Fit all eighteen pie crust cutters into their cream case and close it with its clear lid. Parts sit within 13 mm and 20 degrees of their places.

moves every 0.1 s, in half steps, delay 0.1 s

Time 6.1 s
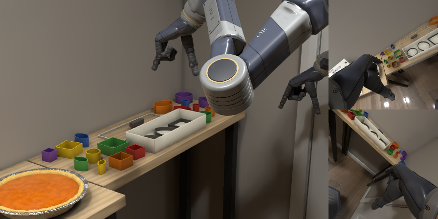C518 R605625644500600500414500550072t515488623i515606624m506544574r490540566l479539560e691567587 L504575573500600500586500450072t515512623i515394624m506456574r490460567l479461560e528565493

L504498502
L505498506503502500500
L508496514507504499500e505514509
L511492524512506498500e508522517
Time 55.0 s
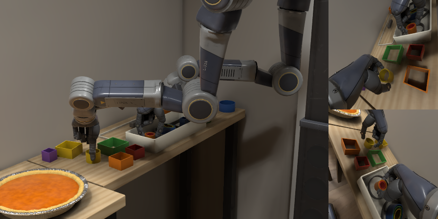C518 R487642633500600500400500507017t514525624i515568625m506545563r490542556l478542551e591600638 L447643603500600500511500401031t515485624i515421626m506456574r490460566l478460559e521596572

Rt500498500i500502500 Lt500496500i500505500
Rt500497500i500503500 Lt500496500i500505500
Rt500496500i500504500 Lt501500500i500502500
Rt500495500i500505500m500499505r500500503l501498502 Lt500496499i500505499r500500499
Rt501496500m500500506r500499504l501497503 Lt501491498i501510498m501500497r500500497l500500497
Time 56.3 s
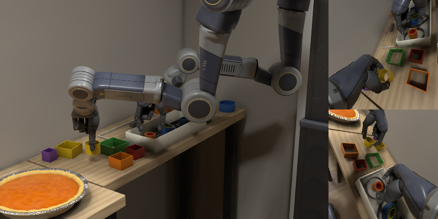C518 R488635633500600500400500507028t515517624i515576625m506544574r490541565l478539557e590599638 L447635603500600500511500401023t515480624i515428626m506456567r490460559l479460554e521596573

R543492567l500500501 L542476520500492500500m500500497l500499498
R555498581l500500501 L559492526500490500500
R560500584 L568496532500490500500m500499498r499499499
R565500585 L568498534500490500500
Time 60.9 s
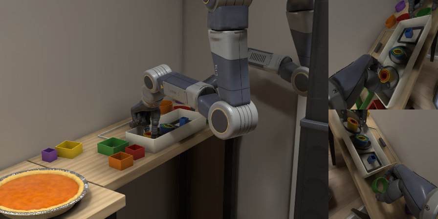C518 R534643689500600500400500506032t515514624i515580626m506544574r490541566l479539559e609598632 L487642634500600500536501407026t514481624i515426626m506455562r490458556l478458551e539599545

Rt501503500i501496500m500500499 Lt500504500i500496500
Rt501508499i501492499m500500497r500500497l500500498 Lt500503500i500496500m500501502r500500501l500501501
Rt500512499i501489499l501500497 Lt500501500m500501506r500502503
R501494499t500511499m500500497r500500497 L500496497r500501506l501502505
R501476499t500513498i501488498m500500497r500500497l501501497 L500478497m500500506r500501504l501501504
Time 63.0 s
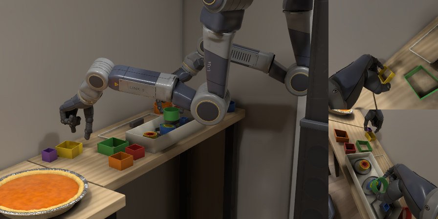C518 R503629652500600500400500507031t515515624i515577625m507545563r490542557l478542551e602600638 L434632612495600505572507431031t514485624i515421626m506456574r490460566l479461559e527597572

R447498435 L425498470501480504500
R454500442 L442506476500482503500
R465500453 L462514484501486501500
R478502469t502513499r500501499 L482518493501492501500
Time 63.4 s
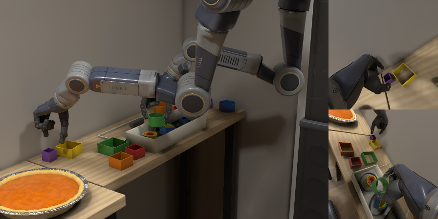C518 R491629638500600500400500507031t515515624i515577625m507545563r490542557l478542551e592600638 L417633606493600505582509443031t514485624i515421626m506456574r490460566l479461559e517594579

R489504483 L497516497
R497502494 L503510500
hold
L503498500
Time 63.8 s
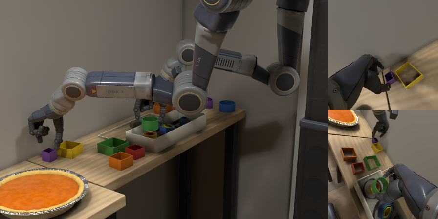C518 R487629633500600500400500507030t516516625i515577625m507545563r490543556l478542551e589599638 L414637605492600506584510446031t514485624i515421626m506456574r490460566l479461559e516593579

R503500500
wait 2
R504500501
L504496501
hold
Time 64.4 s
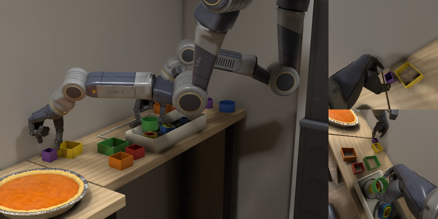C518 R488630633500600500400500507030t516516625i515577625m507545563r490543556l478542551e589599638 L414637605492600506584510446031t514485624i515421626m506456574r490460566l479461559e516593579

hold
hold
R503506500 L503502500t501499500i501502500
R503512500501502499500 Lt501494499i501506499m500500499r500500499l500500499
R503516500 L503504500t500497500i500504500m500500501r499500500l500499500
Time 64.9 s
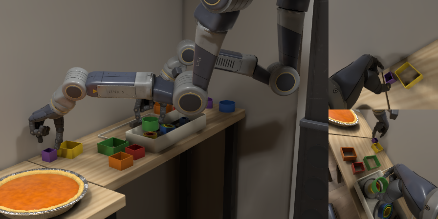C518 R488630633500600500400500507030t516516625i515577625m507545563r490543556l478542551e589600638 L415637605492600506584510446031t515485624i515422626m506456574r490460566l479461559e516593579

R501516499 L501504499t500498500i500503500m499500500
R503518500 L501506499t500494499i500506499m500500499r500499499l500500499
R503518500 L503508500t500499500i500502500m500501500r501500500l500501500
R501522499 L503516500t500495500i500505500m500500499r500500499l500500499
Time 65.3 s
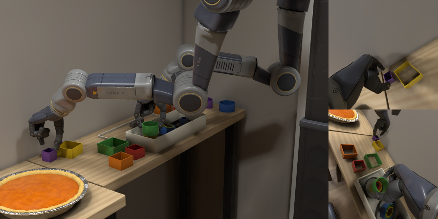C518 R488634633501600501400501507030t516516625i515577625m507545563r490543556l478542551e590600638 L415638605492600506584510446023t515480624i516428625m506456574r490460566l479461559e516593579

R501526499 L503524500t500502501i500497501m500500501r500500501l500500501
R501526499 L503520500
R503520500 L503512500
R503514500 L501504499
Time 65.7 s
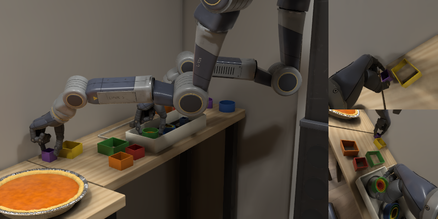C518 R488639633501600501400501507030t516516625i515577625m507545563r490543556l478542551e590600638 L415642605492600506584510446022t515479624i516427626m506457574r490460566l478461559e516594578

R503508500
hold
hold
hold
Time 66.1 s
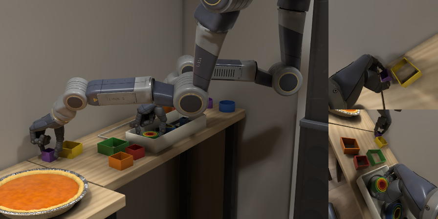C518 R488642633501600501400501507030t516516625i515577625m507545563r490543556l478542551e591600638 L415643605492600506584510446023t515480624i516426626m506457574r490460566l478461560e516594578

Rt500506499i500494499 Lt500494500i499506500
Rt499500500i500499500
Rt500498500i500501500 Lt500494500i500507500
Rt500498500i500503500 Lt500495500i500507500
Rt500497500i500504500 Lt500497499i501506499
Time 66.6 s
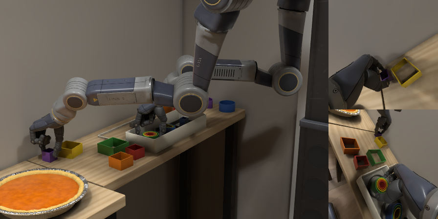C518 R488642633501600501400501507033t515513625i515579625m507545563r490543556l478542551e591600638 L415643605492600506584510446016t515475625i515431626m506457574r490460566l478461560e516594578

Rt500495500i500505500m500499503r500499502l500499501 Lt500493498i501509497m500500498r500500498l501500498
Rt500496500m500499507r500497503l500500503 Lt501488497i502512496m500500497r500500497
Rt500498500m500498507r500498506l500499503 Lt501487497m500500497r500500497l501499497
Rm500500506r500499504l501498506 Lt501486497m500500497r500500497
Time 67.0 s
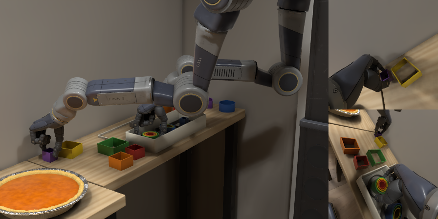C518 R488642633501600501400501507040t515509625i515584625m507544568r490541559l478541553e591600638 L415643605492600506584510446015t515475624i515434625m506457572r490460564l479461558e516594578

Rm500500505 Lm500500497r500500497l501500498
R501488499r500500502l500500503 L503486500i501511497m500500497r500500497l500500498
R501468499r500500502l500500502 L503464500
R503456503r500500502 L503444500t501488497m500500497r500500497l500500498
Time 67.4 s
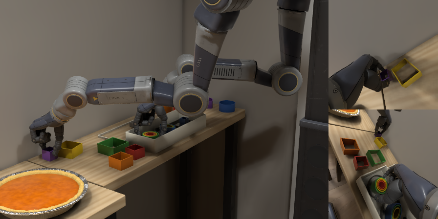C518 R488640633501600501400501507040t515509625i515584625m507543574r490540563l478539558e591600638 L415641605492600506584510446014t515475624i515434625m506456568r490460561l479460555e516594578

R507456510501500499500r500500502 L506434503e498494516
R518468530506500497500r500500502 L521442510m500500497r500499497l500499498
R534484557509498497500 L548466520
R546496578510498496500 L576486529m500499498l500499498
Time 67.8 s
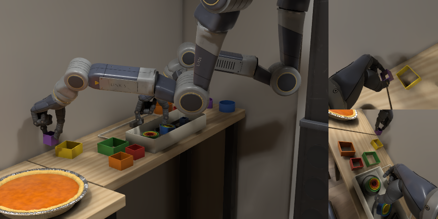C518 R490632638502600504400501507040t515509625i515584625m506543574r490540565l478539559e590600638 L418629606492599506584510446014t515474624i515434625m507456565r490459558l479460553e517593580

R552498589511500497500 L595494539500502500500m500499498r499499499
R555500592511500497500 L603498544
R553500594511498497500 L604500546500502500500
R552500595513498496500 L602500546t502488497r500498499l500499500
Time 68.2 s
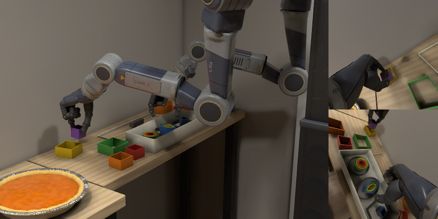C518 R501632658504599511400503507040t515509625i515584625m506543574r490540566l478539559e597600638 L438628615491599505583510445015t515474624i515434625m507455563r490458556l478459551e531598570

R550500594513500496500 L597500547
R552500592511500494500 L596500549501502499500
R553500594510500496500 L596500549
R553500594511498497500 L594500550
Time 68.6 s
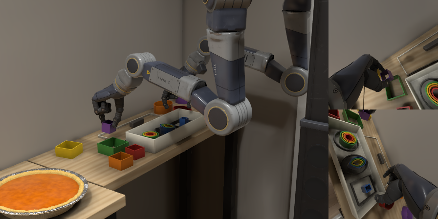C518 R512632679507598520400506506040t515509625i515584625m506543574r490540566l478539559e601600637 L459628626491599506582511444015t516474624i515434625m507455563r490457556l478458551e537600555

R552500592513498496500 L592500553499502499500
R552500592513500496500 L589500556
R550498594513500496500 L586498559501502499500
R552498595513498496500 L582498560
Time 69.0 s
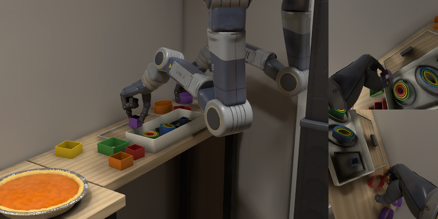C518 R523632701509595528400508506040t515509625i515584625m506543574r490540566l478539559e599600636 L479628639491599505582510443015t516474624i515434625m507455563r490457556l478458551e537600551

R552500592511498497500 L582500560500502500500
R550500588511500497500 L580500561
R548498585513500496500e457496520 L577498561499502499500
R541502570513500496500 L576498563t500488497
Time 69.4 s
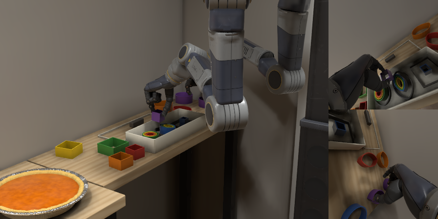C518 R534632721511593536401509506040t515509625i515584625m506543574r490540566l478539559e592600639 L496628653492599506581510442015t516474624i515434625m507455563r490457556l478458551e536600558

R528512548509498497500 L575500564501502499500e521490555
R518518530506500497500 L568500560
R508520511504500499500 L558500550500502500500
R503514500 L541502536500502500500
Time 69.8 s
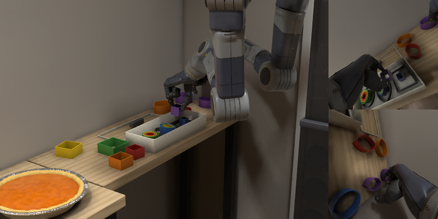C518 R539635732513590541401511506040t515509625i515584625m506543574r490540566l478539559e586599642 L511628667492600506581510442015t515474624i515434625m507455563r490457556l478458551e540598569

L525504520
R499500496 L511504509
hold
hold
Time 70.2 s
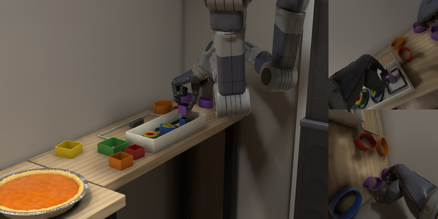C518 R539637732512590542401511506040t515509625i515584625m506543574r490540566l478539559e587599642 L516629671492600506580510441015t515474624i515434625m507455563r490457556l478458551e542597574

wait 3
L500498494
R499496496 L499500493
L499500496
hold
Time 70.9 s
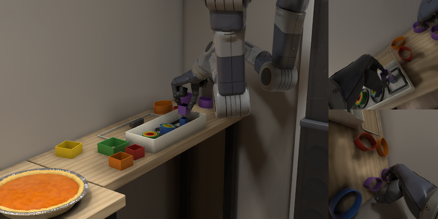C518 R539637732512590542401511506040t515509625i515584625m506543574r490540566l478539559e587599642 L516630671492600506580510441015t515474624i515434625m507455563r490457556l478458551e542597574

hold
hold
R501500496 L499506499
R501502496 L497512497501502499500
R500504497 L497516497
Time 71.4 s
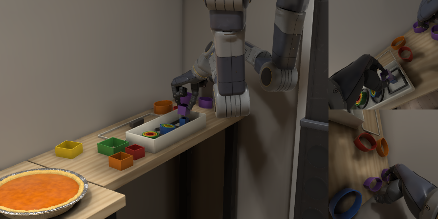C518 R539637732513590542401511506040t515509625i515584625m506543574r490540566l478539559e587599642 L515630671492600506580510441015t515474624i515434625m507455563r490457556l478458551e541597574

R499504496500498500500 L497516497
R499506496 L500516497
R501510496 L501516499
R503518497 L500522497
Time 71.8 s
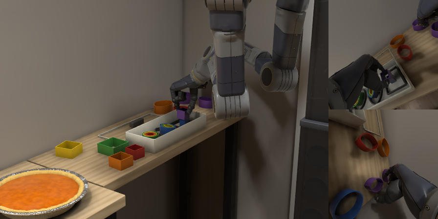C518 R539638731512590542401511505040t515509625i515584625m506543574r490540566l478539559e587599642 L515634671493600507580509440015t515474624i515433625m507455563r490457556l478458551e541597573

R501524499 L499530496
R499522499 L500526497
R500514497 L501522496
L501514496
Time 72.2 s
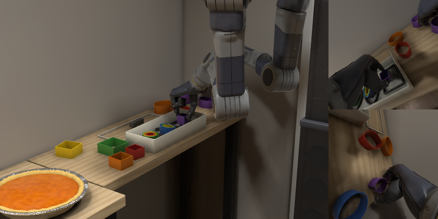C518 R539643731512590542401511505040t515509625i515584625m506543574r490540566l478539559e588599641 L515639671493600506580509440015t515474624i515433625m507455563r490457556l478458551e541597572

L500508497
hold
hold
Rt500503500i501495500 Lt501491498i502509498
